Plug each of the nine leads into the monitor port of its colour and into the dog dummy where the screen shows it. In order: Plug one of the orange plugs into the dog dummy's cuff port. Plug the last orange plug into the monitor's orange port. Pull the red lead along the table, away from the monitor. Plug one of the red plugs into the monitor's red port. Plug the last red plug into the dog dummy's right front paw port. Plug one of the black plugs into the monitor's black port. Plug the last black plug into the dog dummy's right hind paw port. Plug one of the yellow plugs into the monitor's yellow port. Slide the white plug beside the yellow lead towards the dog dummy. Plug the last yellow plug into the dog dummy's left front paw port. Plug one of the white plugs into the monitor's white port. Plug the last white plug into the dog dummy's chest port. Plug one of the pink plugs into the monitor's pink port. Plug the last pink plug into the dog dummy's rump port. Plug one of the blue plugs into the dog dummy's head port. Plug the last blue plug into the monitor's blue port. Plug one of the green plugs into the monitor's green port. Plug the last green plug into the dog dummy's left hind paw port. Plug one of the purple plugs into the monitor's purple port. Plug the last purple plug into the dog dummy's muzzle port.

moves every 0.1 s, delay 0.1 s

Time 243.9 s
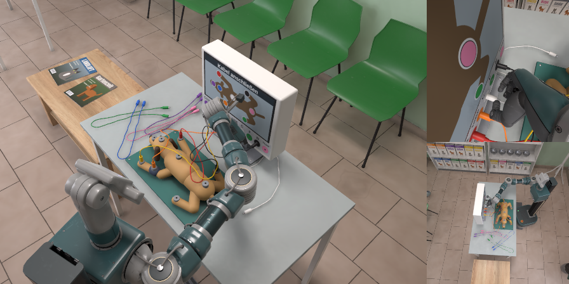C548 R528768504511573567558550436011t517529606i518566608m506544575r490540566l479539560e525728409

R506483488511509509500
R506489492512510511500
R506491491512511512500
R506491490512511512500
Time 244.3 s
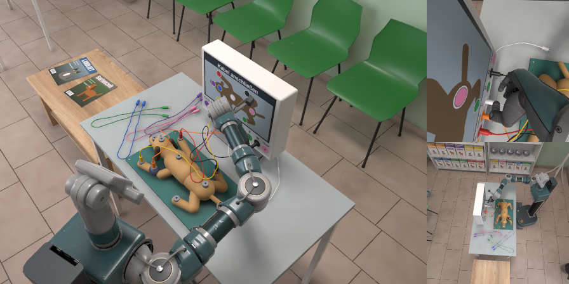C548 R530760498511564576544566439013t517527606i518567608m506543575r490540566l479539560e533727401

R505492489511511513500
R504492489510510513500
R503492489510510513500
R502493489509511513500
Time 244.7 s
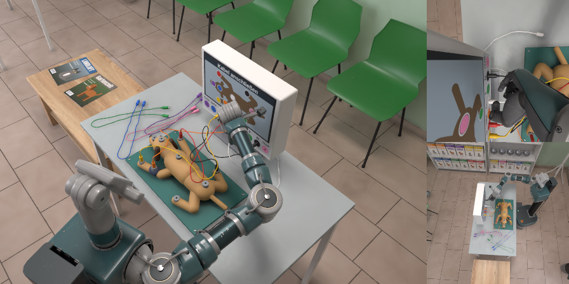C548 R533755494513552585518583447013t517527606i518567608m506543575r490540566l479539560e541730391

R502494488508512514500
R501494487508512514500
R502495486507512514500
R501495486506511514500
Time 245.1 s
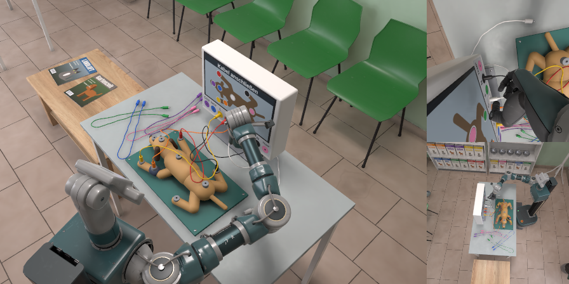C548 R535753490518545587495589455013t517527606i518567608m506543575r490540566l479539560e544733386

R501495487505512515500
R501496487504512515500
R501496486504512515500
R501497486503512514500
